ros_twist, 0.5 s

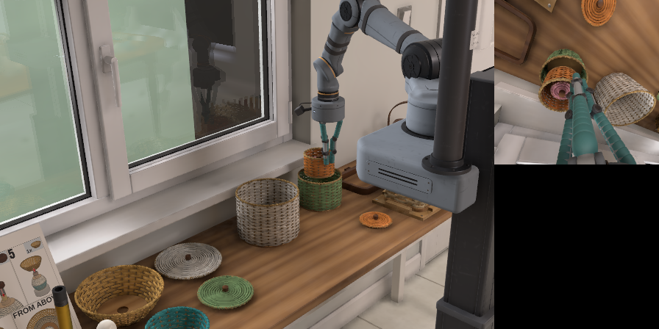R 560 -236 169, -1 0 -100, -97 26 1, 8. Base. Camera -596 1161 929, 68 -62 -39, -69 -73 -4

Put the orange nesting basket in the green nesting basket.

twist: {linear: {x: 0.002, y: 0.002, z: -0.155}, angular: {x: 0.00, y: -0.01, z: 0.00}}
gripper: {position: 0.000}
cmd_vel: {linear: {x: 0.000, y: 0.000}, angular: {z: 0.000}}
